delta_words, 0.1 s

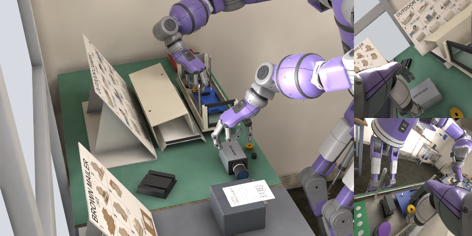R 7 921 1658, 1 100 -1, 76 -1 -65, 27, tips 15 26 124, 24 67 126, 6 67 126, -10 40 66. L 105 917 1323, 0 100 0, 97 0 23, 70, tips 15 -4 125, 24 -89 126, 7 -90 125, -10 -41 66. Base. Camera 959, -3 53 85, 100 6 0

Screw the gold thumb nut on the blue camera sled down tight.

R away 1 tipaway 1 ccw 4 tipleft 1 close 9t500502500i500493500m500494500r500500499 L right 0t500500500i500500500r500500500 B500500500
